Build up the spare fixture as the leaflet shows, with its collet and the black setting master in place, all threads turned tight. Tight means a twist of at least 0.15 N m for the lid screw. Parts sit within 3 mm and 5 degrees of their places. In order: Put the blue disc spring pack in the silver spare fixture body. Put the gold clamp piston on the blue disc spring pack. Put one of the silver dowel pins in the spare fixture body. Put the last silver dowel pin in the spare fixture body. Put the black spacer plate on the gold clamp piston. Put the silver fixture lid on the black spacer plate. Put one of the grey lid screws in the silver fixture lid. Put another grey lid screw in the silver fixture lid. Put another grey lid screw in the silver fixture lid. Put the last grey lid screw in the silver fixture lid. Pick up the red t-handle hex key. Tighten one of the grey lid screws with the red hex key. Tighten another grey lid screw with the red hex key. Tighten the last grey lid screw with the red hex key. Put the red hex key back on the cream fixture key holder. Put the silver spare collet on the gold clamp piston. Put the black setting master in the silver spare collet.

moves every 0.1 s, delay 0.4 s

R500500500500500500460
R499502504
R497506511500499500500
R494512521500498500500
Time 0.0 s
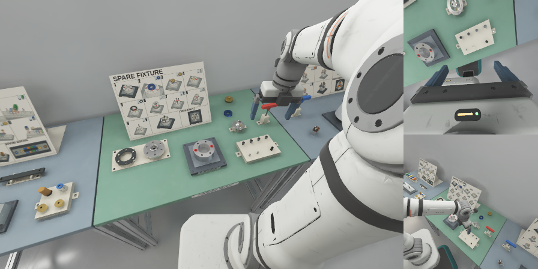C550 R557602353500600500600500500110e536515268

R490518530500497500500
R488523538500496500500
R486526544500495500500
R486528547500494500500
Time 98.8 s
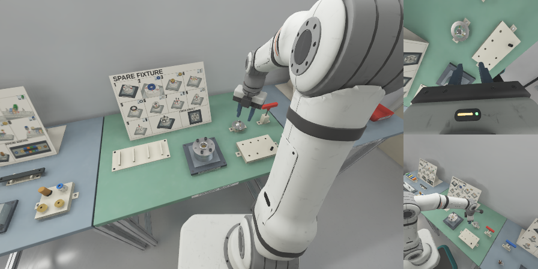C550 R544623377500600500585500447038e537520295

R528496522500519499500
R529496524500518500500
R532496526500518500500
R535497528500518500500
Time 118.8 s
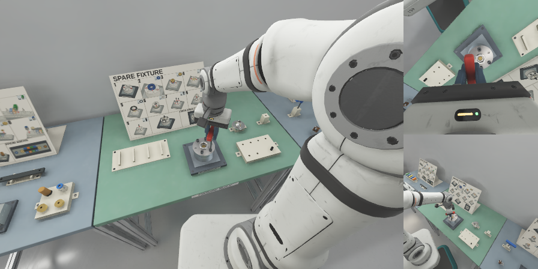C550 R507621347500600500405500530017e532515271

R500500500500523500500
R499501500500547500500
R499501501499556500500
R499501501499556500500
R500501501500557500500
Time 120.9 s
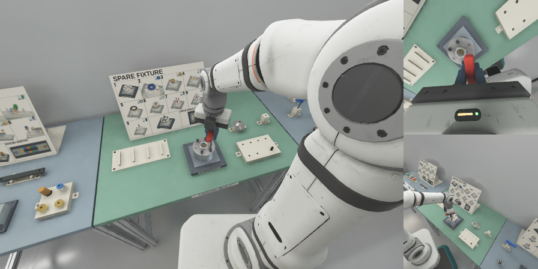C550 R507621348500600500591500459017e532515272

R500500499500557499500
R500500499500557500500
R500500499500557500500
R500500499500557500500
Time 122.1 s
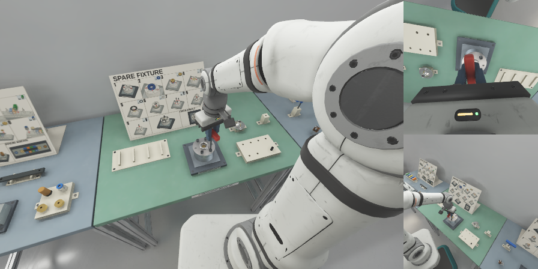C550 R508620347500600500415500447017e533515271

R499500501499440501500
R500500501500440500500
R500500501500440500500
R499499500500439500500
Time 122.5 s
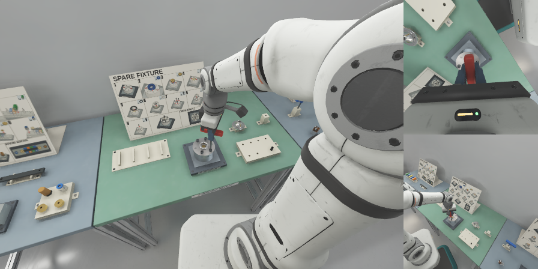C550 R508620347500600500476501403017e533515271

R499500500500439500500
R499500500500440500500
R499499500500440500500
R499499500500439501500
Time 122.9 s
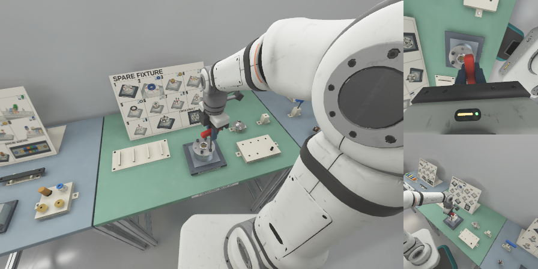C550 R508620348500600500560500420017e532515272

R499500500500439501500
R500500499500440500500
R500500499500440500500
R499499499500440500500
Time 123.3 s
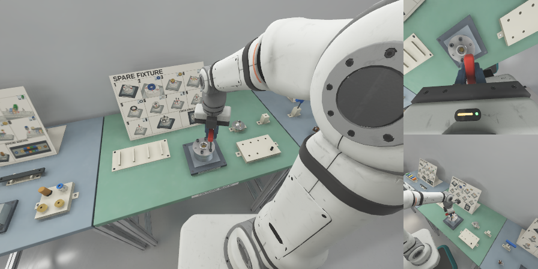C550 R507620348500600500600500497017e532515272

R500500499500439500500
R500500499500439500500
R500500499500440500500
R500499499500440500500
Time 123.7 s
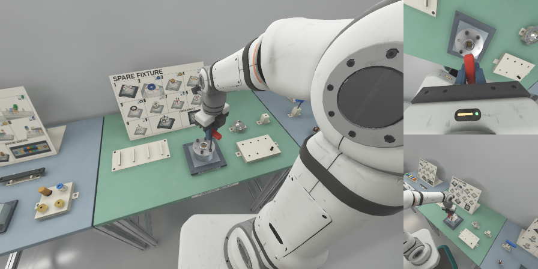C550 R507620347500600500565500576017e532515272

R501499499500440501500
R501500499500441501500
R501501500500447500500
R500503500500467500500
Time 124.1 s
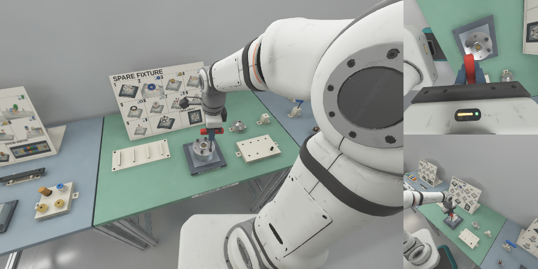C550 R507620347500600500482500598017e532515271

R500505500500488500500
R500504500
hold
R500500500500500500500
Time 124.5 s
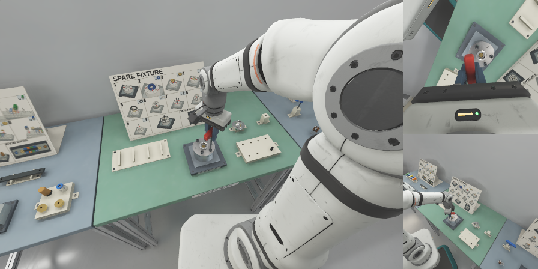C550 R507620347500600500414500551017e532515271

hold
R500500500500504500500
R500499500500524500500
R500499500500546500500
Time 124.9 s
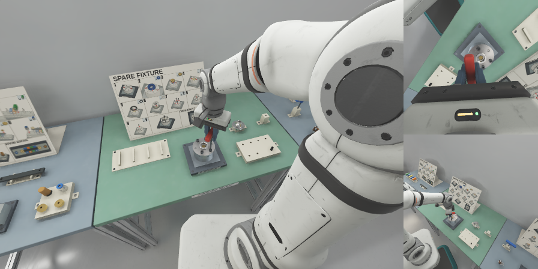C550 R507622347500600500409500542017e532515272

R500499500500558500500
R499499501500560499500
R499499501500560499500
R500499501500560500500
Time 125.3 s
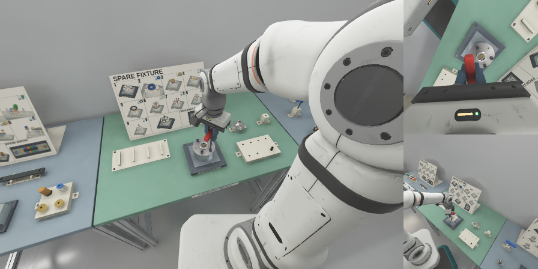C550 R507622347500600500422500562017e532515272

R500499501500560500500
R500499501500560500500
R500499501500560500500
R501499501500560500500
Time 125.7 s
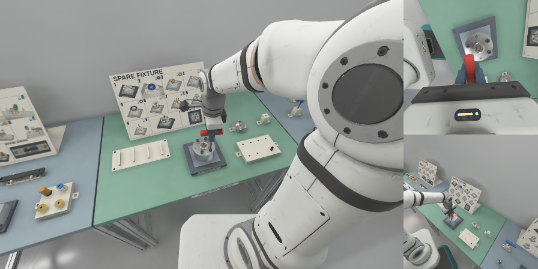C550 R507622347500600500498500600017e532515272

R501499501500560500500
R501499500500560500500
R501499500500560499500
R501499500500560499500
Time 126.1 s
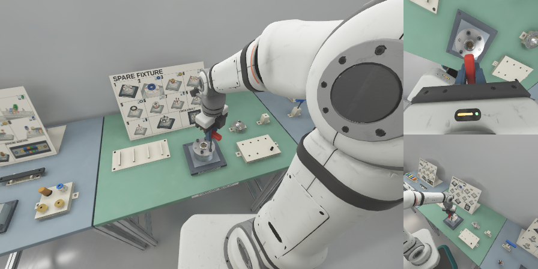C550 R507622348500600500576500565017e532515273

R501499500500560500500
R501499500501561500500
R501499499500561500500
R501499499500560500500
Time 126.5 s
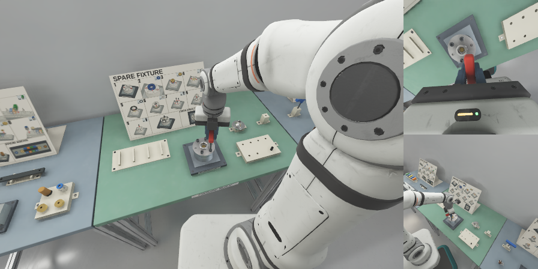C550 R507622348500600500598500482017e532515273

R501499499500560500500
R500499499500560499500
R500499499500560499500
R500500499500560499500
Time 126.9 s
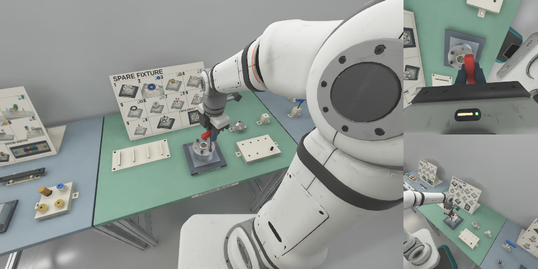C550 R508622347500600500548500412017e532515273

R500500499500560500500
R500499499500556500500
R500496500500535499500
R500493500500509499500
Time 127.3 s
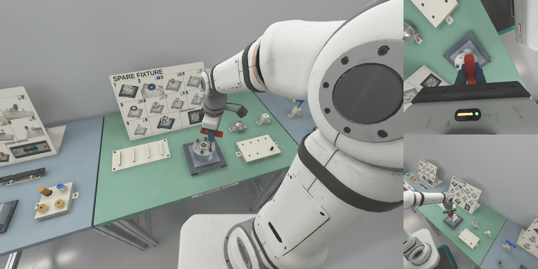C550 R508622347500600500462500407017e532515272

R500494500501477500500
R500498500500453500500
R500500501500442500500
R500500501500440501500
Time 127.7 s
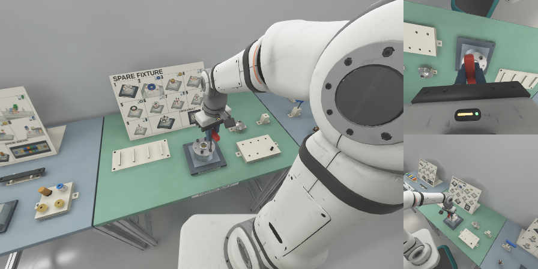C550 R508621347500600500415500448017e532515272

R501500501500440501500
R501500501500440500500
R500500501500440500500
R499500500500440500500
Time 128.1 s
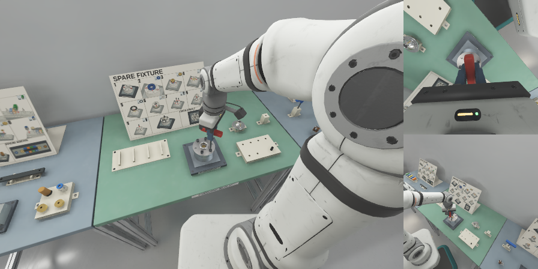C550 R508620347500600500466500406017e533515271

R499500500500439500500
R499500501500439500500
R499499501500440500500
R499499500500440500500
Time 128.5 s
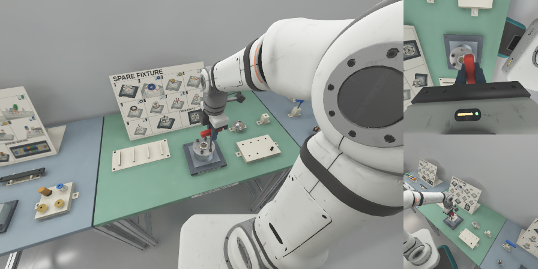C550 R508620347500600500551500414017e532515271

R499499499500439500500
R499500500499439500500
R499500500499440500500
R499500499500440500500
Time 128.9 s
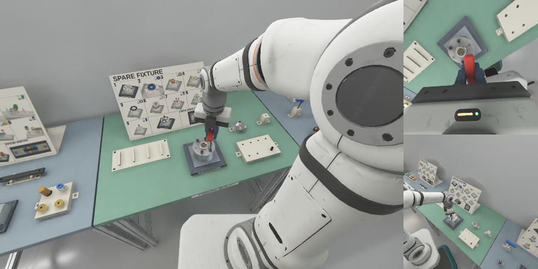C550 R507620348500600500599500486017e532515272

R500499498500439501500
R500499499500439501500
R500500500500440500500
R500500499500440500500
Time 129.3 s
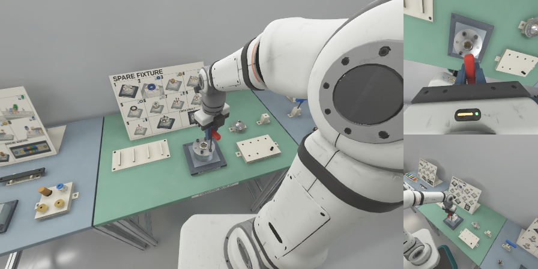C550 R507620348500600500573500568017e532515272

R501500498500440500500
R501500499500440501500
R501500500500441501500
R501500500500447500500
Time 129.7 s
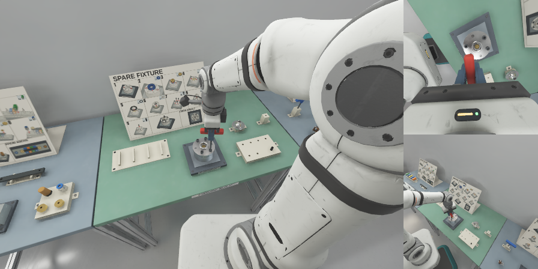C550 R507620347500600500493500600017e532515272

R501503499500467500500
R500505499
R500504500500498500500
hold
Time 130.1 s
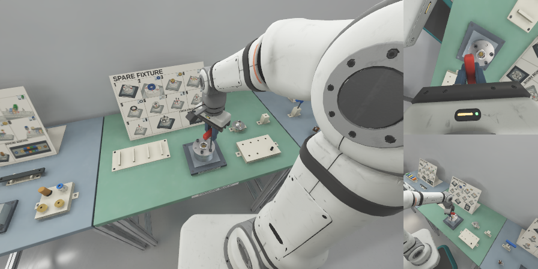C550 R507620347500600500419500559017e532515271

hold
hold
R500500500500525500500
R500500501500549500500
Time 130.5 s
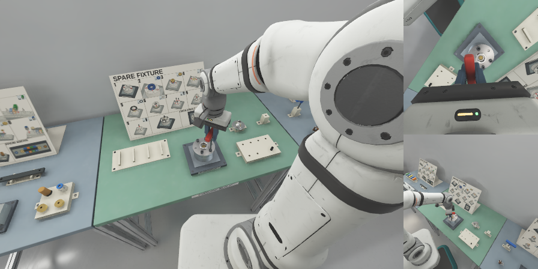C550 R507622347500600500409500542017e532515272

R499500501500559499500
R499500501500560499500
R500500501500560499500
R500500501500560500500
R500500501500560500500
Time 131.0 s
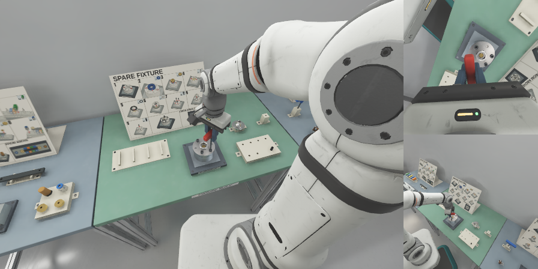C550 R507622347499600500429500570017e532515272

R500500501500560499500
R500500501500560499500
R501500501500560500500
R501500501500560500500
